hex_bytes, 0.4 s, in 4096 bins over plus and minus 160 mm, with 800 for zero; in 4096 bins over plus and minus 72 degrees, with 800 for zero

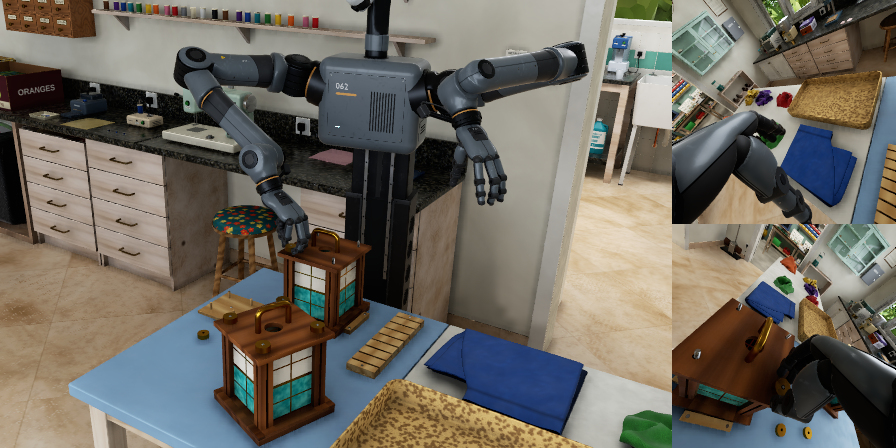R -86 625 1421, -1 100 1, 73 1 -69, 27, tips 17 25 123, 26 70 125, 6 68 124, -14 43 56. L 302 434 1311, -1 100 0, -43 -1 90, 96, tips 17 13 122, 29 -106 123, 6 -107 125, -18 -107 121. Base. Camera 824, 1 37 93, 100 -3 0

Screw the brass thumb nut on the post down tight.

7F47FF8098097F857AB318047F37FF80080080080080C7FF8007F484F800800800800800800000800800800800800800800800800800800800800800800
